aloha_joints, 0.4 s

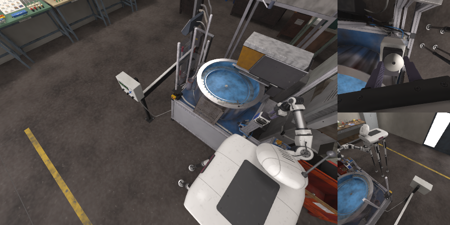R joints 46 111 -76 84 -68 106 -70, 761 -4 254, -4 2 -100, -91 -40 3, 45. Torso joints 659. Base. Camera -214 325 1235, 34 33 -88, 68 -73 -1
[0.811, 1.934, -1.322, 1.467, -1.183, 1.855, -1.224, 0.40, 0.659, 0.000, 0.000, 0.000]

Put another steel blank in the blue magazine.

[1.023, 1.917, -1.300, 1.494, -1.210, 1.866, -1.251, 0.32, 0.659, 0.000, 0.000, 0.000]
